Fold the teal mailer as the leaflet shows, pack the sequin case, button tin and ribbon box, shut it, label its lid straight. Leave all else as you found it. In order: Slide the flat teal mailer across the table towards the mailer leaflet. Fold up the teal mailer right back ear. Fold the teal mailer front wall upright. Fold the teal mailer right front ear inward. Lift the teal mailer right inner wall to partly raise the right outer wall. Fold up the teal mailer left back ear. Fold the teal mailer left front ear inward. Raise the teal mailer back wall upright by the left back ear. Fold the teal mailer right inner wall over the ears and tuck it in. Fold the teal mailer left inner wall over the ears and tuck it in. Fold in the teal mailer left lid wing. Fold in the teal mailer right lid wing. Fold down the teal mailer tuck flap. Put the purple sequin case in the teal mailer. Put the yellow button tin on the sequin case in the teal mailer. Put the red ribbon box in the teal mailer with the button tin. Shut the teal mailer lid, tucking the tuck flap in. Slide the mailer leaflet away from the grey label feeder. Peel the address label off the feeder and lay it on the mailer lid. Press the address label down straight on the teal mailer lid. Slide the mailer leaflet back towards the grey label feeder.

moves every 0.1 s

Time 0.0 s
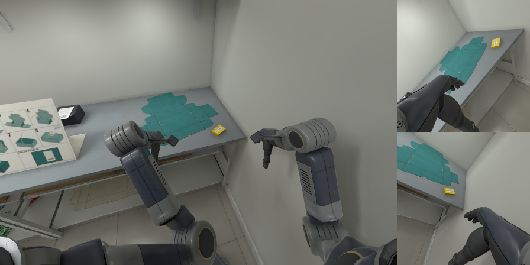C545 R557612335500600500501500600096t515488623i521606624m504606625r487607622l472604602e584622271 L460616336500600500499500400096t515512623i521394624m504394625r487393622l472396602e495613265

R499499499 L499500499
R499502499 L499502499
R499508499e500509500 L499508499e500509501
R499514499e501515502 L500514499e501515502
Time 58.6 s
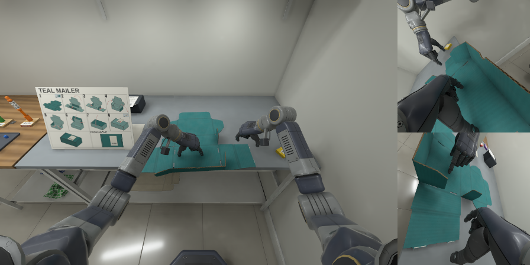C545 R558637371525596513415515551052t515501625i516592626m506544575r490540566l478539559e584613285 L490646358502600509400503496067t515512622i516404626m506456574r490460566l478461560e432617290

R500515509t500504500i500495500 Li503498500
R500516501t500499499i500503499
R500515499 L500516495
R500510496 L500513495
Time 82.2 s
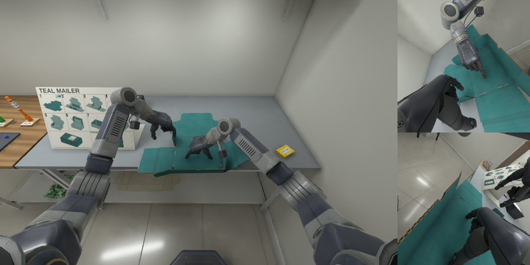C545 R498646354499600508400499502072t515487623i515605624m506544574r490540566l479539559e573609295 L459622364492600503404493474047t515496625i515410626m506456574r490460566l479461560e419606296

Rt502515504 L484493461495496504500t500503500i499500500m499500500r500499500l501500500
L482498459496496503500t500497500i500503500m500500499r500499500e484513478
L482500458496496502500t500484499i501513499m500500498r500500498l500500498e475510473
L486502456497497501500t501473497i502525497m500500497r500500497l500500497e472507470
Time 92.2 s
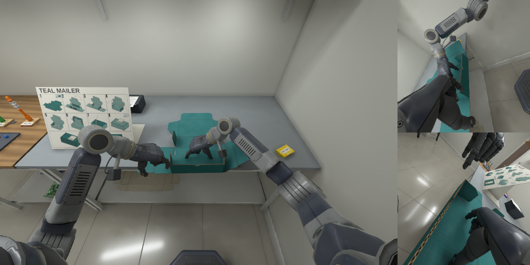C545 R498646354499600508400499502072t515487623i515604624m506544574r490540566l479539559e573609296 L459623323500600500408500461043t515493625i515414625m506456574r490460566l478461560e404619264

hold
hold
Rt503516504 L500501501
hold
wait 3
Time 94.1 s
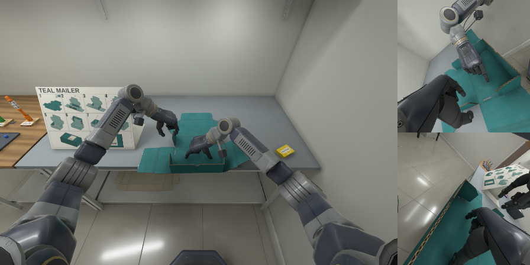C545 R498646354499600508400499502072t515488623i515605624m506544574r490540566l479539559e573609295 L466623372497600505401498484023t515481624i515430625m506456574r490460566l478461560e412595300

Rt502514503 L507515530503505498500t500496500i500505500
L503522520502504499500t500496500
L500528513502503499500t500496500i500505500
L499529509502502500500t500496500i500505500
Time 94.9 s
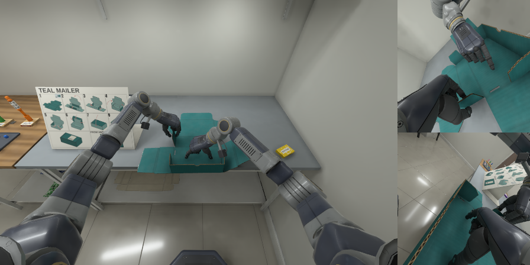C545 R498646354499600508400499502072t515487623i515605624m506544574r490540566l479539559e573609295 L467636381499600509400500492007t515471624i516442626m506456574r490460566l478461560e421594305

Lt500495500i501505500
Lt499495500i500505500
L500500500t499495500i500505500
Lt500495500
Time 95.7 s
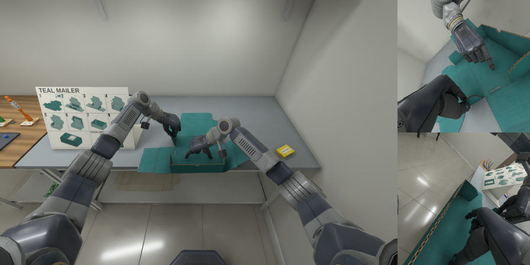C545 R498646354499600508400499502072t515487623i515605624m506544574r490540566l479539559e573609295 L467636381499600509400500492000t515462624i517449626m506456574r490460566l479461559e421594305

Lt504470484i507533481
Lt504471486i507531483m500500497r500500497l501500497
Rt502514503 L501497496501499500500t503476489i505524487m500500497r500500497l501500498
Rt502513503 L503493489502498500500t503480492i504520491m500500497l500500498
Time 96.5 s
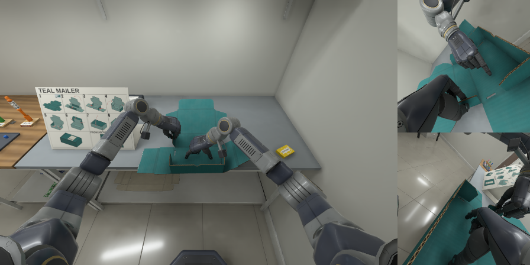C545 R498646354499600508400499502072t515487623i516604624m506544574r490540566l479539559e573609295 L468633373497597523401500486000t513462623i517449625m506456566r490459558l479460553e413602296

L505500478511494502500t504489497i502513495m500500497r500499498l500499498
L506503478511492502500m500499498
Rt502512503 L506506479510491503500i502512495r499499499l500499499
L506509481508490503500m500499499r499499499
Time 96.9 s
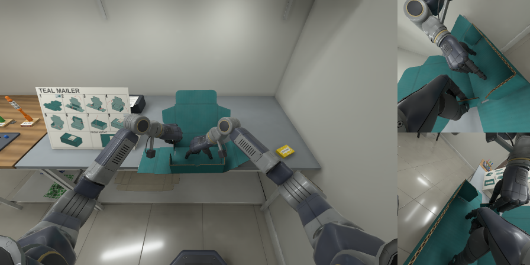C545 R498646354499600508400499502072t515487623i515604624m506544574r490540566l479539559e574609295 L470634365489592538404500474000t513462624i517450625m506455563r490458557l478459551e410612284

L507512483505488502500t505490497
L507513485503487501500r500499499
Rt502511503 L505511490502491501500i502511496
L503506495t506490497r500499499
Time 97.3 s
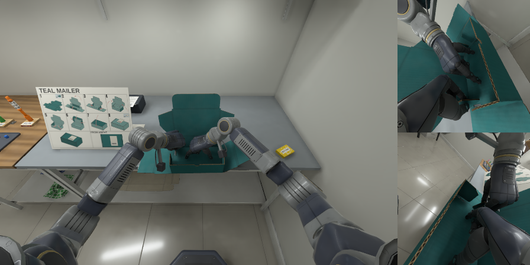C545 R498646354499600508400499502072t515487623i515604624m506544574r490540566l479539559e573609296 L472638361482589541409500459000t513462624i517449625m506455563r490458556l478459551e413620276

hold
hold
L501502499499500500500
hold
Rt502510503
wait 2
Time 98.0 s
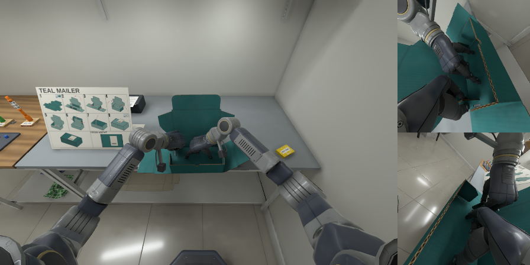C545 R498646354499600508400499502072t515487623i515604624m506544574r490540566l479539559e573609295 L472638360482590541409500459000t514462624i517449625m506455563r490457556l478459551e413620275

hold
Rt503510502
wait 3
Rt503509502
hold
Lt507490497
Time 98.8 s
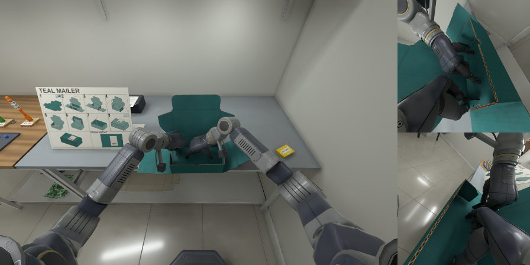C545 R498646354499600508400499502072t515487622i515605624m506544574r490540566l479539559e573609295 L472638360482590541409500459000t514462624i517450625m506455563r490457556l478459551e413620275

R502508498t501517503i500485503 Lt507482493i503519492m500500501r500500501
R502494498t500518502i499487502 L501503499t508472487i506528485
R504478497501500499500t500516502i500488502 L501503498t508470485i506530483
R506465494505500498500t500504500i500495500e512490503 L501503497t508467484i506531482
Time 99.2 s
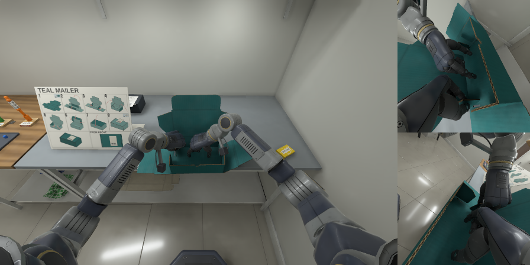C546 R499640352501600509400501502049t515504625i515592626m506544574r490540566l479539559e574607295 L472638359482590541409500459000t514462624i517451625m506455564r490457557l478459551e413620274

R507461490507500498500t500506500i500495500e514489502 Li506530482m500500499r500500499
R509462490507500498500t500501500i500497500
R515466492506500500500 L500503499
R521471494504501504500
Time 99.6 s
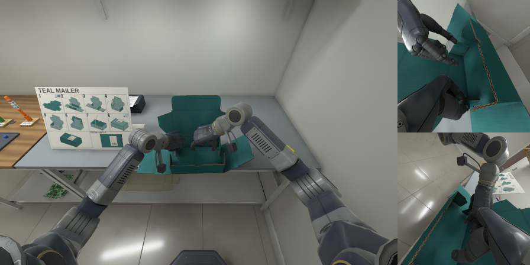C545 R505624349502598519400501502046t515505625i515589626m506544574r490540566l479539559e581604295 L472638359482590541409501459000t514462624i517451625m506455563r490457556l478459551e413620274

R528476494502502508500
R533479494500503510500
R536481495499503511500
R537482495498503512500e517508478
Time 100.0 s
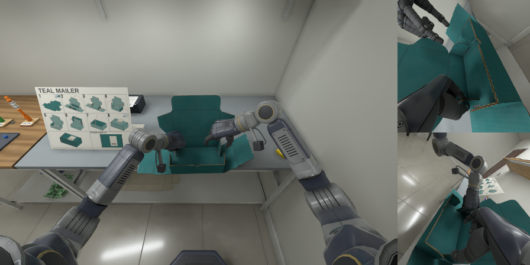C545 R519615347487597520401486507047t515505625i515589626m506544574r490540566l479539559e588608287 L472638359482590541409500459000t514462624i517451625m506455563r490457556l478459551e413620274

R540489496498502512500e515509477
R544500498499501511500e511513474
R547508499500501511500e508513474
R548510499500501511500
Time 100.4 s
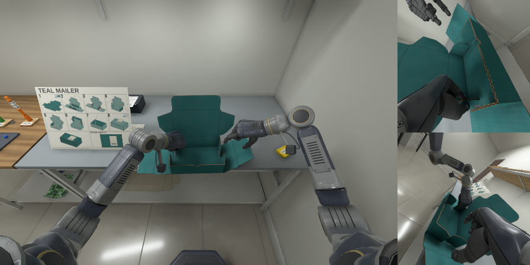C545 R538615347470593520406468509047t515505625i515589626m506544574r490540566l479539559e594613275 L472638359482590541409500459000t514462624i517451625m506455563r490457556l478459551e413620274

R547510499500500510500
R547510500500500510500
R547510500500501510500
R546510499499501511500
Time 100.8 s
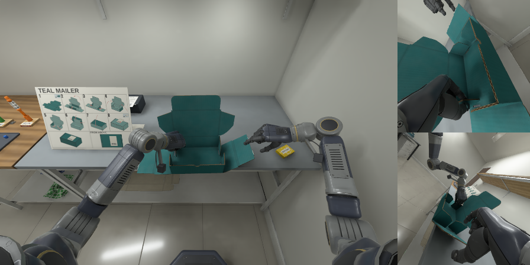C545 R558619347456587520412453510047t515505625i515589626m506544574r490540566l479539559e595615269 L472638360482590541409500459000t514462624i517451625m506455563r490457556l478459551e413620274

R536513498500503510500
R519518497501508508500e496511483 Lt509467484i506530483
R507521496501512507500
R503522496502514507500
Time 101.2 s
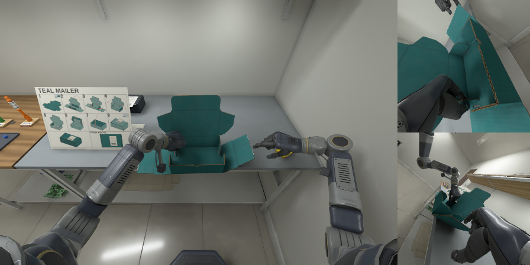C545 R566627346447580528421441520047t515505625i515589626m506544574r490540566l479539559e593620262 L472638360482590541409500459000t515462624i517451625m506455563r490457556l478459551e413620274

R500519498502508506500
R495513502501497505500
R492510505500490504500
R491509505501488504500
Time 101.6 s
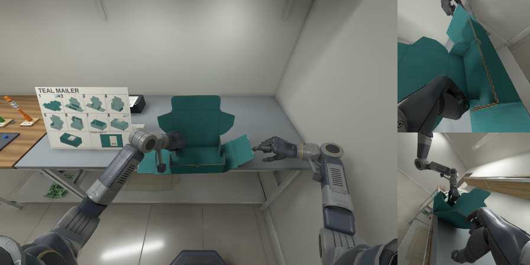C545 R564633347440575526426435515047t515505625i515589626m506544574r490540566l479539559e590622262 L472638360482590541409500459000t515462624i517451625m506455563r490457556l478459551e413620274

R486504504501490503500
R479494502
R475486500500498500500
R475482500
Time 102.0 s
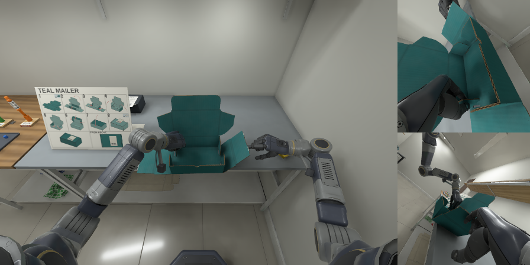C545 R555630348436574522426433509047t515505625i515589626m506544574r490540566l479539559e589621266 L472638359482590541409500459000t515462624i517450625m506455563r490457556l478459551e413620274

R475483501500499500500e498501501
R474485500
R472488500i500501500 L500503499
R470491500 Lt510467484
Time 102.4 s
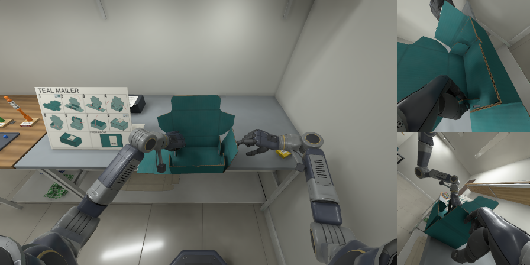C545 R545624348436574521426434509046t515505625i515589626m506544574r490540566l479539559e587622266 L472638359482590541409500459000t515462624i517450625m506455563r490457556l478459551e413620274

R477494500
R489497499
hold
hold
hold
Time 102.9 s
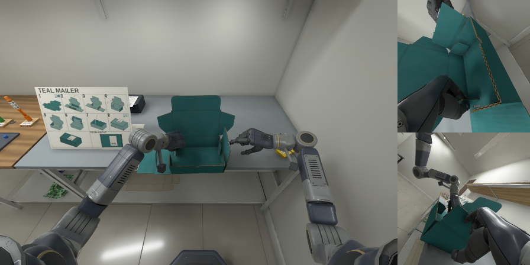C545 R539623348436574522426433509047t515505625i515589626m506544574r490540566l479539559e585623266 L472638359482590541409500459000t515461624i517450625m506455563r490457556l478459551e413620274

R480500503500497499500t500503500i500496500
R462501506500494498500 L500504499
R460505507500494494500t500503500i500496500e498492519 L499505499
R469509506500495490500t500503500i500496500 L499505498
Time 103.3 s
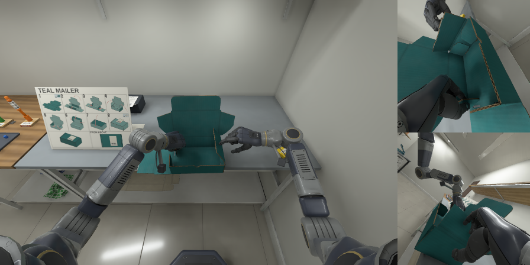C545 R527624350438577517423437504041t515507625i515583626m506544574r490540566l479539559e584622271 L472638359482590541409500459000t515461624i517450625m506455563r490457556l478459551e413620274

R480511504500497488500t500503500i500495500
R488511502500498488500t500503500i500495500
R492511501500499489500t500503500i500495500
R493511501500500488500t500503500i500495500
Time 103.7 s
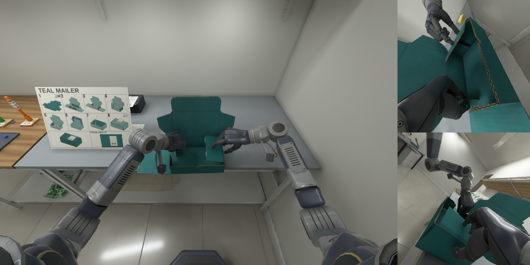C545 R521629352452586515413451501036t515511625i515579626m506544574r490540566l479539559e584619276 L472638359482590541409501459000t515461624i517450625m506455563r490457556l478459551e413621274

R495510501500500486500t500503500i500495500
R496509500500500485500t500504500i500495500
R496508500500500484500t500504500i500499500
R496508499500500484500t500504500
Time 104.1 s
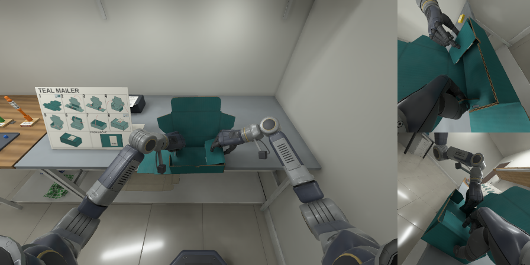C545 R520633352472595514404471501029t515515625i515574626m506543574r490540566l479539559e585615280 L472638359482590541409501459000t515461624i517450625m506455563r490457556l478459551e413621274

R497507499500500485500t500505500m500500501
R497507499500500487500t500505500
R498506499500500487500t501507499i501492499m500500499l500500499e502488512
R498506499499500487500i501491499m500500498r500500498
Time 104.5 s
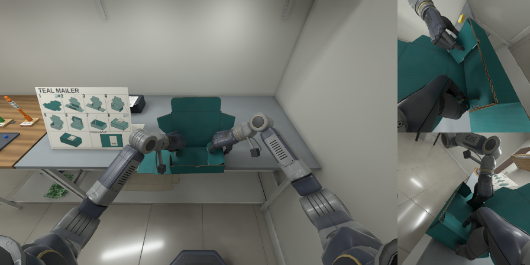C545 R520636352492599515400492501026t515518625i515574625m506543574r490540566l479539559e586611285 L472638359482590541409500459000t515461624i517450625m506455563r490457556l478459551e413621274

R499507499499500485500t501506499i501491499m500500497l500500498
R499507499499500483500t500507499i500492499r500501498
R500506499500500484500t500508499i500493499m500500498r500501498l500500498
R501504498500500488500t500510499i500494499
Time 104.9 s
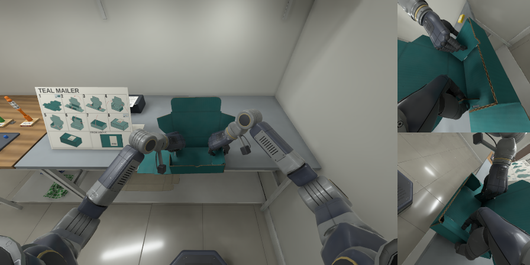C545 R521638352515598514401515501018t515522624i515566624m506543571r490541563l479539557e585605291 L472638359482590541409501459000t515461624i517450625m506455563r490457556l478459551e413621274

R502502498500500493500t501511498i501493499m500500498r500500498l500501499
R503501499t501511498i501492498l500501499
R503500498t501511498i501490498
R503500498t501511498i501489497m500501499r500500499l500500499
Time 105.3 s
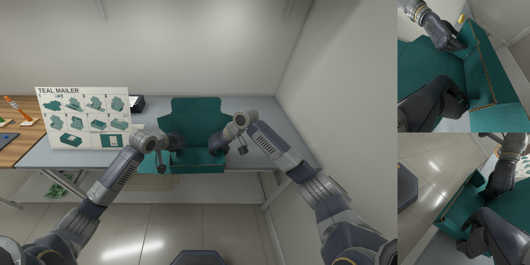C545 R522639352521597514402521501010t515528623i515563624m506543569r490541562l478540556e585604292 L472638359482590541409501459000t515461624i517450625m506455563r490457556l478459551e413621273

R502499499t502511497i502488497
R503499499t501512497i502486496r500501499
R503499499500500502500t502513497i503485496m500500499r500501499l501500499 Lt511467483i507530483
R503498499500500505500t502514496i503483494r500501499
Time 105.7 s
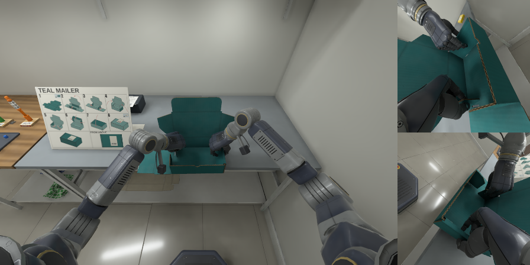C545 R523638352520597514402520501009t515530623i515564625m506544568r490542560l478540555e586604292 L472638359482590541409501459000t515461624i517450625m506455563r490457556l478459551e413621273

R504497500500500509500t502515496i503481494m500500499r500500499
R504495499500500514500t502516495i503479492m500500499l500501499
R504494499500500517500t502516495i503478492r499500499
R504495500500500518500t502518494i503478491m500500499r499500499
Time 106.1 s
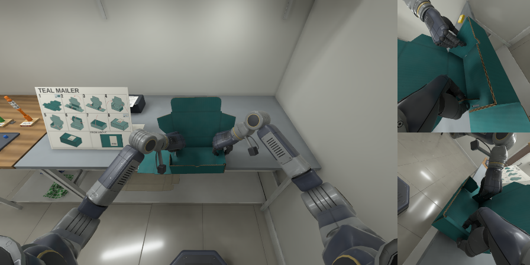C545 R524637352504599514400504501006t516532623i516562625m506544566r490542560l479541554e587609286 L472638359482590541409501459000t515461624i517450625m506455563r490457556l478459551e413621273

R505496500500500518500t502520493i503478491r500501499l500500499e503512484
R505495500500500519500t502521493i504477491m500500499r500501499
R505495500501501518500t503521492i505476490r500501499
R504496499501501516500t503522492i504474488m500500499r500500499l500500499
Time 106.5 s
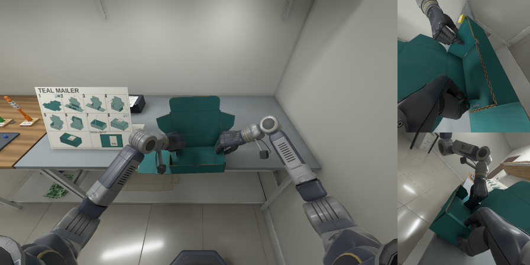C545 R524635352475596514403474501004t515534623i516562625m506544565r490542558l478541553e587615279 L472638359482590541409501459000t515461624i517450625m506455563r490457556l478459551e413621273

R502497499500500510500t503522492i505471487r500500499
Rt505523491i506470486m500500499r500500499
Rt505524491
Rt505525489i506470485r500501499l500501499
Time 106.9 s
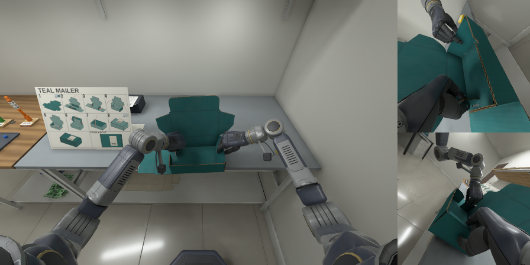C545 R525635352467593514406466501003t515534623i516559625m507545564r490542557l478541552e586616277 L472638359482590541409501459000t515462624i517450625m506455563r490457556l478459551e413621273

hold
Rt504524490i505474487m500500499r500501499
R499499499500500497500t503517494i503481492
R498500499500500492500t503511497i503486495r500500499
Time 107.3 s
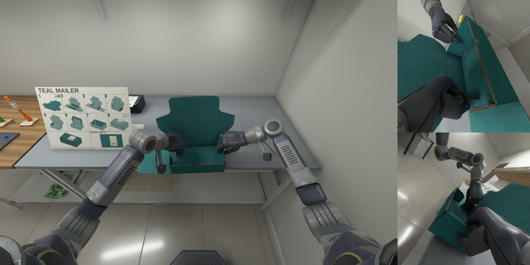C545 R524635352469594514405468501002t515534623i516558625m507545563r490543556l478542551e587616278 L472638359482590541409501459000t515462624i517450625m506455563r490457556l478459551e413621273

R497502499500500489500t502507498i501490496
R497502499500500488500t502505499i501492497
R497502499500500486500t501505499i500494498
R496502499500500484500t501504499i500496499
